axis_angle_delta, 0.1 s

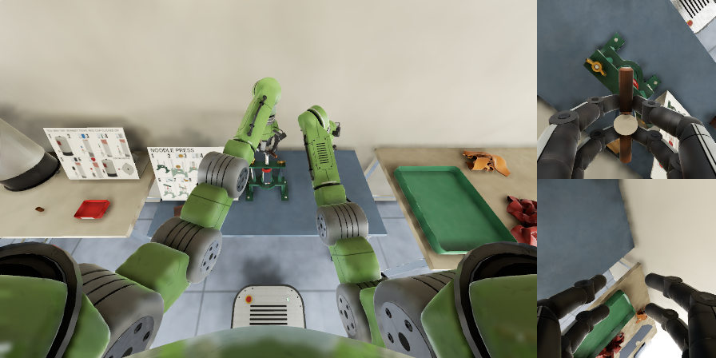R 687 -270 361, 47 -53 -71, 73 -22 65, 40, tips 18 -28 146, 18 28 146, -18 28 146, -18 -28 146. L 652 5 333, 0 0 -100, -70 71 0, 7, tips 18 10 146, 18 -12 146, -18 -12 146, -18 11 145. Base. Head 0 54. Camera 109 -1 884, 58 0 -82, 0 -100 0

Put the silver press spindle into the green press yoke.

right position: 0.0 0.0 0.0; rotation: -1.00 -0.07 0.02 0.1; thumb: 0.0 0.0 0.0; index: 0.0 0.0 0.0; middle: 0.0 -0.1 0.0; ring: 0.0 0.0 0.0
left position: 0.0 0.0 -0.2; rotation: 0.00 0.00 -1.00 17.3; gripper: 0.0; thumb: 0.0 -2.8 -1.6; index: 0.0 3.9 -2.5; middle: 0.0 3.6 -2.3; ring: 0.0 -3.4 -2.1
base: 0.0 0.0 0.0
